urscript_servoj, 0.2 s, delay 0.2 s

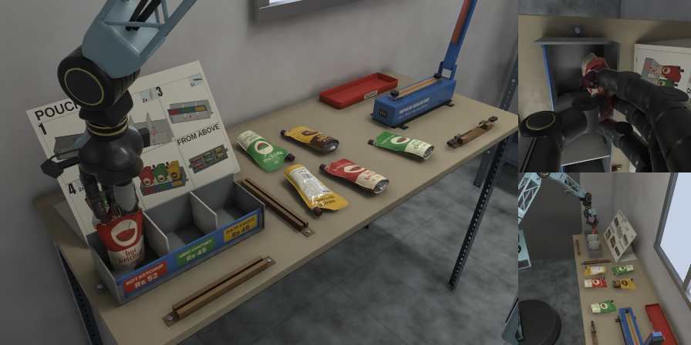R joints -38 45 -16 91 4 34 39, 777 319 159, 24 -5 -97, 94 -23 24, 0, tips 0 -5 173, 30 0 176, 0 17 182, -30 0 175. Torso joints 580. Base. Camera 197 632 642, 52 -64 -56, -78 -63 0
servoj([-0.6596, 0.7903, -0.2731, 1.5955, 0.0671, 0.5868, 0.6729])
rq_move(255)
set_thumb([0.000, -0.005, 0.173])
set_index([0.030, 0.000, 0.176])
set_middle([0.000, 0.017, 0.182])
set_ring([-0.030, 0.000, 0.175])
set_torso([0.580])
set_base([0.000, 0.000, 0.0000])

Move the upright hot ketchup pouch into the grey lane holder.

rq_move(222)
set_thumb([0.000, -0.022, 0.176])
set_index([0.030, 0.024, 0.178])
set_middle([0.000, 0.021, 0.177])
set_ring([-0.030, 0.020, 0.178])
set_base([0.000, 0.000, -0.0002])
